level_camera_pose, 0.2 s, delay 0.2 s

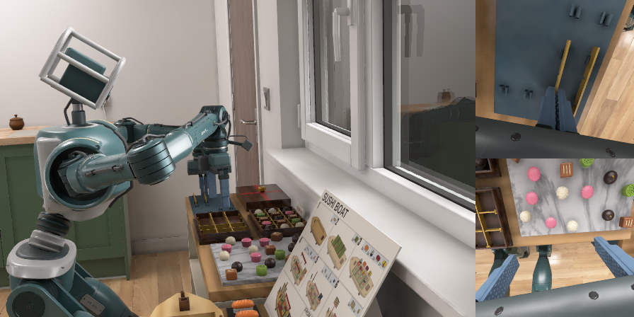R -67 381 1555, 1 100 -1, 30 -1 -95, 110. L -145 513 2181, 0 100 0, -99 0 -14, 2. Base. Camera 544, -1 18 98, 100 5 0
R483595639501600499530499405110 L464628795500600500401500486002 B500500500

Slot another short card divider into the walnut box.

L465616789499600500408499462000
